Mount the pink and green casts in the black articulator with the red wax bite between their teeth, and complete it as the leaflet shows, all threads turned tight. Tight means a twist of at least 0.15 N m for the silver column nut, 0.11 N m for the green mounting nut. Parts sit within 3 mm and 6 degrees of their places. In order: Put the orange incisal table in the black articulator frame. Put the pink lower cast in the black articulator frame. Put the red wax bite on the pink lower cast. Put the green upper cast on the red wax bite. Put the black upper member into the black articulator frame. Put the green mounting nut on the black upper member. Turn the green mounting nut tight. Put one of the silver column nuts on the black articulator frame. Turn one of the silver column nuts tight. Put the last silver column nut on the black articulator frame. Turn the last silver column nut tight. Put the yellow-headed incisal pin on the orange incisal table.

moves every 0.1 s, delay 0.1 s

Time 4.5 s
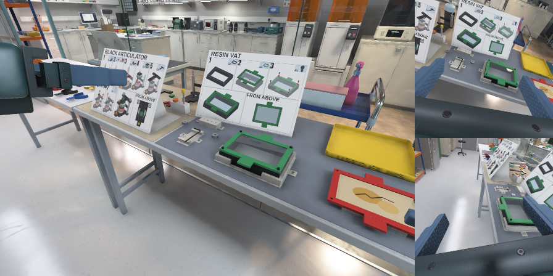C532 R562543299423518562553464577110e619576205 L458520327549527583587492451110e379559274 E497532

hold
R500498500 L500498500
R500494500e500494500 L500494500e500494500
R500488500e500487499 L500488500e500488499
R500483500e499482499 L500482500e500482499
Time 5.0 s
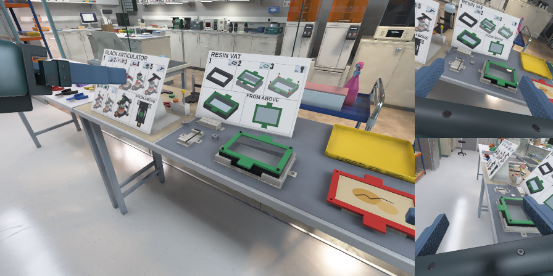C532 R562543299423518562553464577110e619576205 L458519327549527583587492451110e379558274 E497532

R500478500e500479501 L500478500e500478501
R500473500e503476503 L500473500e501475503
R500475500e502478502 L500476500e501477502
R500478500e500479501 L500478500e500478501
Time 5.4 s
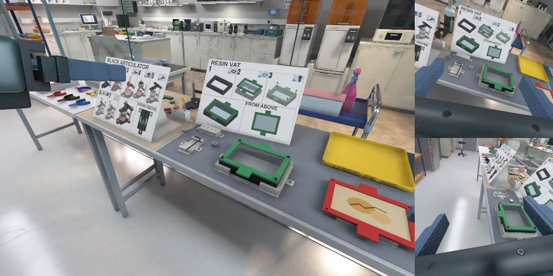C532 R562541299423518562553464577110e620575206 L458518327549527583587492451110e380557275 E497532

R500479500e500479500 L500478500e500479500
R500478500e500479500 L500478500e500479500
R500478500e500478500 L500479500e500479500
R500479500e500479500 L500479500e500479500
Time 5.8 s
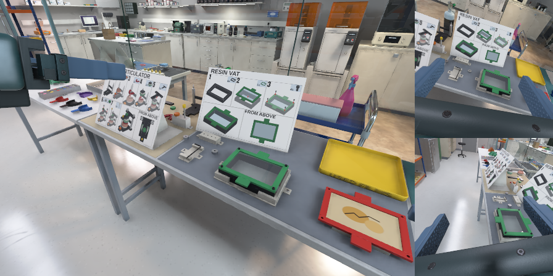C532 R562541299423518562553465577110e620575206 L458518327549527583587492451110e380557275 E497532

R500481500e499480499 L500481500e499480499
R500480500e500479500 L500479500e500479500
R500481500e500480499 L500480500e500480499
R500480500e500480500 L500480500e500480500
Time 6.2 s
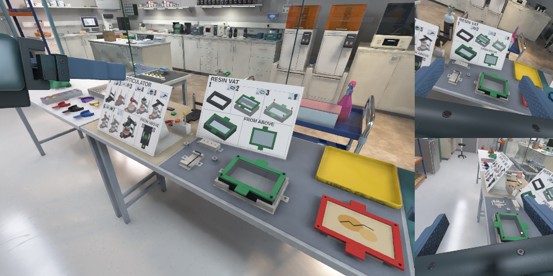C532 R562541299423518562553464577110e620575206 L458518327549527583587492451110e380557275 E497532

R500480500e500480500 L500481500e500480500
R500480500e500481500 L500481500e500481500
R500481500e499481500 L500481500e500481500
R500482500e499481499 L500481500e500481499
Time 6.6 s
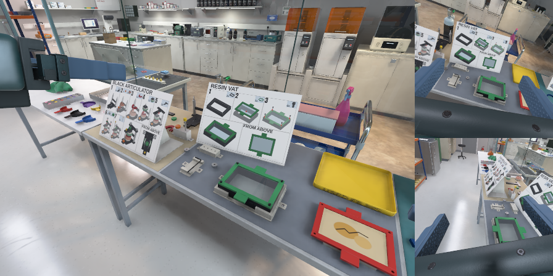C532 R562541299423518562553465577110e620575206 L458518327549527583587492451110e380557275 E497532

R500485500e497482497 L500485500e499483497
R500491500e497487497 L500491500e498489496
hold
hold
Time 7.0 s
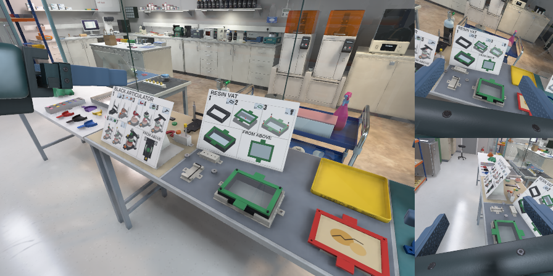C532 R562543299423518562553464577110e619576205 L458520327549527583587492451110e379559273 E497532

hold
hold
hold
L492508499498501502460
L483517499496502504460
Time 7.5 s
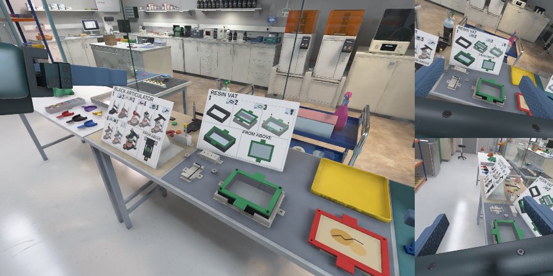C532 R562543299423518562553465577110e619576205 L458520327549528582587492451110e378559272 E497532

L476526499493503506460
L472534498490504508460
L472541498489505510460
L474545498488506511465
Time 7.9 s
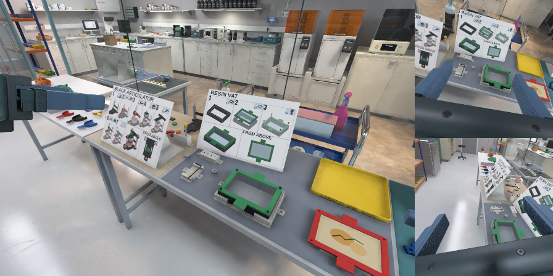C532 R562543299423518562553464577110e619576205 L447533326550542576585495447079e371562256 E497532

L477549497487506512500
L482550497488506512500
L489544498491505510500
L494535499494503507500
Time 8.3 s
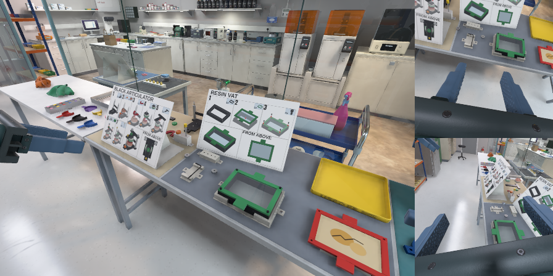C532 R562543299423518562553464577110e619576205 L439553325548562562580499440048e369562246 E497532

L497519499497501504500
L499506499
L500500500499500500500
hold
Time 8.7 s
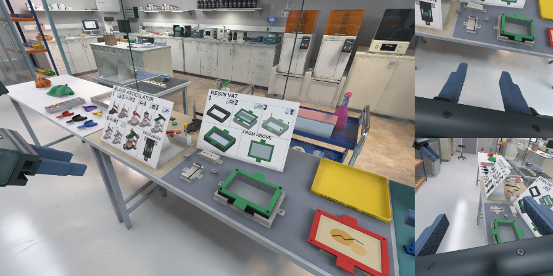C532 R562543299423518562553464577110e619576205 L438561324545567559579500439048e368562245 E497532

hold
hold
B500501499
B501504497
B502507494
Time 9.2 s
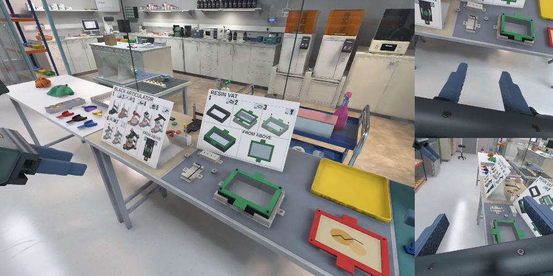C532 R562543299423518562553465577110e618576205 L438560325546567558579500439048e368562246 E497532

B502510491
B503513489
L500500499 B504515487
B504518485
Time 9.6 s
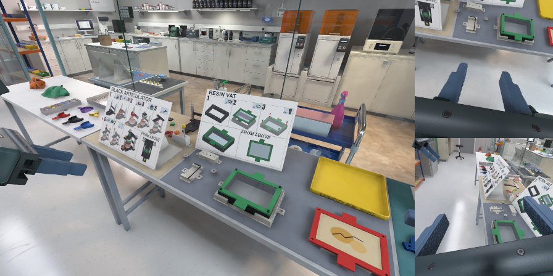C532 R562543299423518562553464577110e618576205 L438560325546567558579500439048e367562247 E497532

B504520483
B505523480
B506525478
B507527476
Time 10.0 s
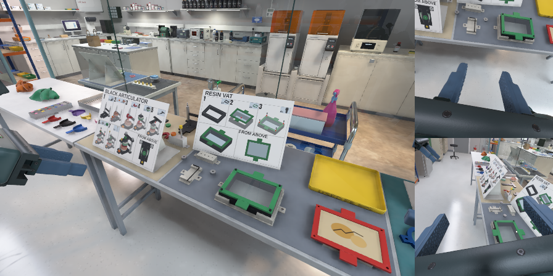C532 R562543299423518562553464577110e617576204 L438560324546567558579500439048e367562247 E497532

B507529475
B508531474
B508533472
B508534470
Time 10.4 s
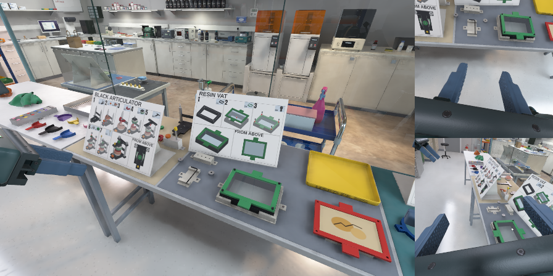C532 R562543299423518562553464577110e617576204 L438560324546567558579500439048e367562247 E497532

B509536469
B509537468
B510538467
B510538466
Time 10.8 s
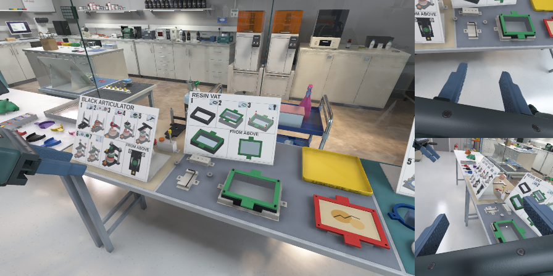C532 R562543299423518562553464577110e617576204 L438560324546567558579500439048e367562247 E497532

B510539466
B510540466
B510540466
B510539466
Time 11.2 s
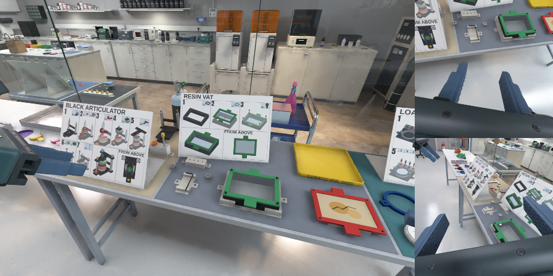C532 R562543299423518562553464577110e617576204 L438560324546567558579500439048e366562248 E497532

B510539466
B510539466
B509539466
B509538467
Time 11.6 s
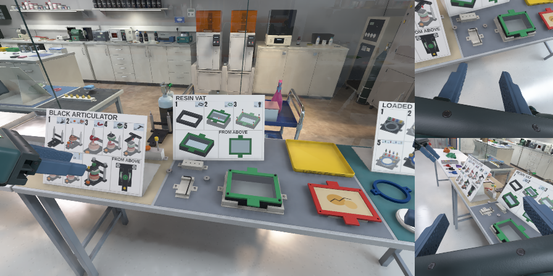C532 R562543299423518562553464577110e617576204 L438560324546567558579500439048e366562247 E497532

B509537469
B509535470
B508534470
B508532471
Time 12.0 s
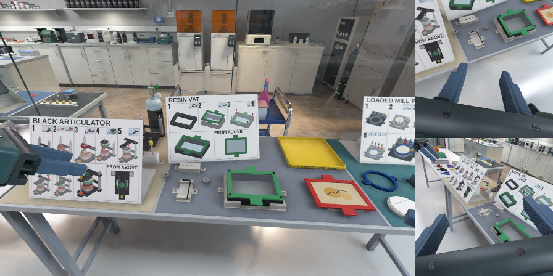C532 R562543299423518562553464577110e617576204 L438561324546567558579500439048e367562247 E497532

B508531473
B507529475
B506527477
B506524479
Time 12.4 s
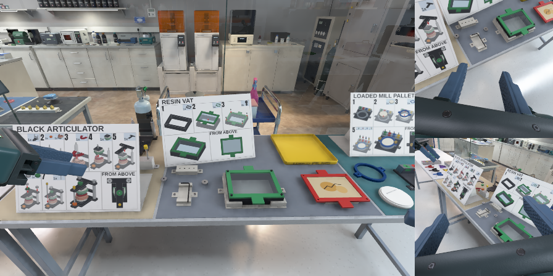C532 R562543299423518562553465577110e618576204 L438561324546567558579500439048e367562247 E497532

B506522481
B505520483
B504518485
B503515487
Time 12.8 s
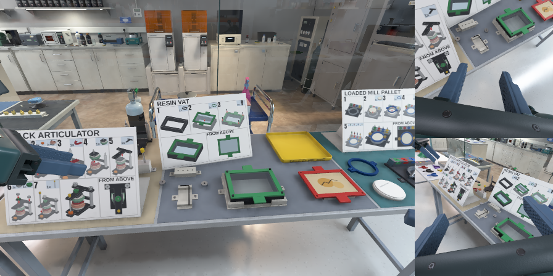C532 R562543299423518562553465577110e618576204 L438561324546567558579500439048e368562246 E497532

B502512490
B502509492
B502506495
B501503497
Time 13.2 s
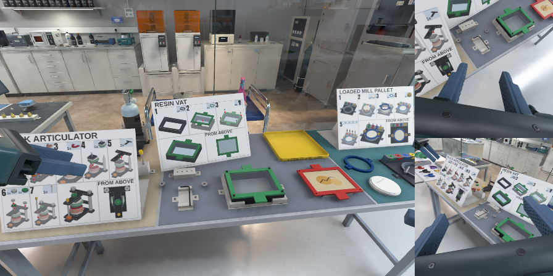C532 R562543299423518562553464577110e619576205 L438560324546567558579500439048e368562246 E497532

hold
B500502498
B501505496
B502509493
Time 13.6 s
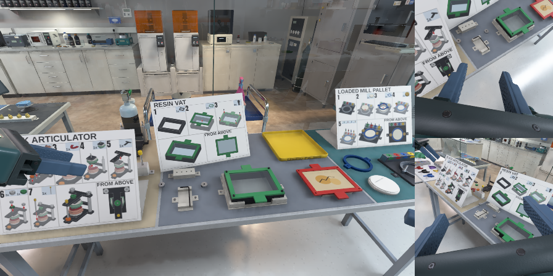C532 R562543299423518562553465577110e618576205 L438560324546567558579500439048e368562246 E497532

B503511491
B503514488
B504516486
B504519484
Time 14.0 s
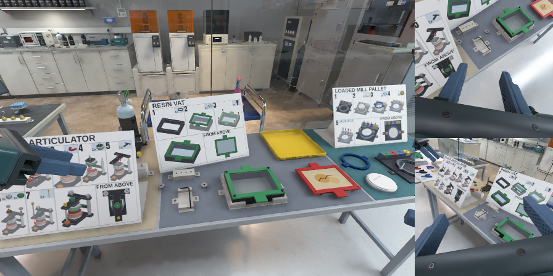C532 R562543299423518562553465577110e618576204 L438560324546567558579500439048e367562246 E497532

B505521482
B506524480
B507526479
B507528477
